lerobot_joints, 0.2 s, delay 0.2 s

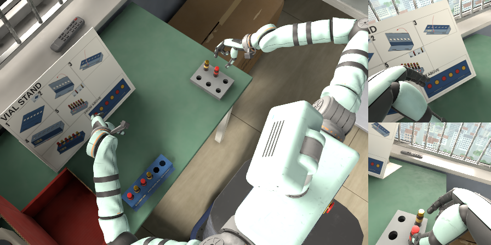R joints 27 93 -41 114 76 -23 66, 480 -339 118, 7 50 -86, 99 -14 0, 28, tips 13 11 104, 13 67 105, 5 36 62. L joints 52 35 -28 93 70 -82 76, 603 100 151, -5 -47 -88, -100 1 5, 81, tips 13 11 103, 18 -89 104, 3 -89 105. Torso joints 212. Base. Camera 121 333 1367, 23 -30 -93, -77 -63 1
{"right_j1.pos": 27.2, "right_j2.pos": 92.9, "right_j3.pos": -41.4, "right_j4.pos": 113.8, "right_j5.pos": 76.0, "right_j6.pos": -23.2, "right_j7.pos": 65.8, "right_grip.pos": 34, "right_thumb_x.pos": 13.0, "right_thumb_y.pos": 11.5, "right_thumb_z.pos": 104.5, "right_index_x.pos": 12.5, "right_index_y.pos": 67.1, "right_index_z.pos": 105.0, "right_middle_x.pos": 5.1, "right_middle_y.pos": 36.4, "right_middle_z.pos": 62.2, "left_j1.pos": 52.1, "left_j2.pos": 35.4, "left_j3.pos": -27.7, "left_j4.pos": 93.2, "left_j5.pos": 70.5, "left_j6.pos": -82.1, "left_j7.pos": 75.5, "left_grip.pos": 100, "left_thumb_x.pos": 12.9, "left_thumb_y.pos": 10.5, "left_thumb_z.pos": 103.3, "left_index_x.pos": 18.2, "left_index_y.pos": -88.5, "left_index_z.pos": 104.5, "left_middle_x.pos": 3.1, "left_middle_y.pos": -89.2, "left_middle_z.pos": 105.3, "t1.pos": 211.7, "forward.pos": 0.0, "left.pos": 0.0, "turn_left.pos": 0.0}

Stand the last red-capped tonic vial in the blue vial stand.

{"right_j1.pos": 26.8, "right_j2.pos": 93.8, "right_j3.pos": -42.1, "right_j4.pos": 112.1, "right_j5.pos": 78.3, "right_j6.pos": -21.3, "right_j7.pos": 63.3, "right_grip.pos": 34, "right_thumb_x.pos": 12.9, "right_thumb_y.pos": 11.6, "right_thumb_z.pos": 104.5, "right_index_x.pos": 12.3, "right_index_y.pos": 66.5, "right_index_z.pos": 104.9, "right_middle_x.pos": 5.2, "right_middle_y.pos": 36.5, "right_middle_z.pos": 61.9, "left_j1.pos": 52.1, "left_j2.pos": 35.4, "left_j3.pos": -27.7, "left_j4.pos": 93.2, "left_j5.pos": 70.5, "left_j6.pos": -82.2, "left_j7.pos": 75.5, "left_grip.pos": 100, "left_thumb_x.pos": 13.0, "left_thumb_y.pos": 10.2, "left_thumb_z.pos": 102.8, "left_index_x.pos": 18.1, "left_index_y.pos": -88.7, "left_index_z.pos": 104.6, "left_middle_x.pos": 3.1, "left_middle_y.pos": -89.5, "left_middle_z.pos": 105.2, "t1.pos": 211.6, "forward.pos": 0.0, "left.pos": 0.1, "turn_left.pos": 0.0}
